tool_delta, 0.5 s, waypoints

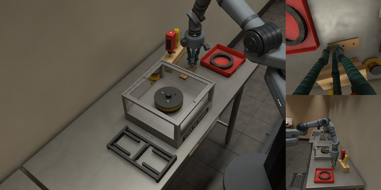R 201 1048 1232, 0 100 1, -15 1 -99, 21. Base. Camera 1087, -5 72 69, 100 7 0

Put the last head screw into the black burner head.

R499501511500499499496 B500500500
